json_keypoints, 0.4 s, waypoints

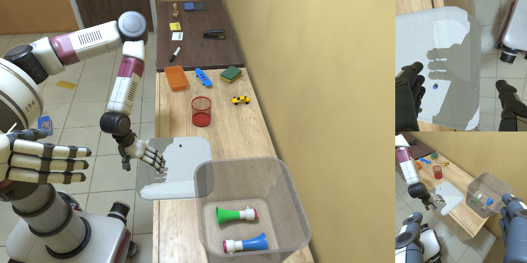R 398 -110 516, 47 64 -61, 87 -47 17, 126, tips 0 -75 145, 23 74 147, 0 74 147, -23 74 147. L 389 183 49, 24 3 -97, -96 -10 -24, 120, tips 0 69 147, 23 -70 148, 0 -69 148, -23 -70 148. Camera 711 -366 903, -14 66 -74, 98 20 -1
{"right": {"points": [342.2, -186.9, 588.5, 335.0, -75.6, 503.0, 461.7, -143.8, 528.5], "thumb": [0.0, -75.3, 145.1], "index": [23.0, 73.6, 146.7], "middle": [0.0, 73.6, 146.7], "ring": [-23.0, 73.6, 146.7]}, "left": {"points": [359.5, 180.1, 165.1, 320.9, 176.1, 31.6, 456.3, 190.4, 65.9], "thumb": [0.0, 69.1, 146.6], "index": [23.0, -69.5, 147.5], "middle": [0.0, -69.1, 147.5], "ring": [-23.0, -69.8, 147.6]}}

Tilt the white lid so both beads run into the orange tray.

{"right": {"points": [342.3, -186.8, 588.3, 335.1, -75.5, 502.8, 461.8, -143.7, 528.2]}, "left": {"points": [324.7, 186.0, 135.1, 326.8, 186.7, -2.3, 442.5, 192.0, 64.6], "thumb": [0.0, 66.7, 144.9], "index": [23.0, -67.6, 146.6], "middle": [0.0, -65.1, 146.1], "ring": [-23.0, -65.7, 146.1]}}
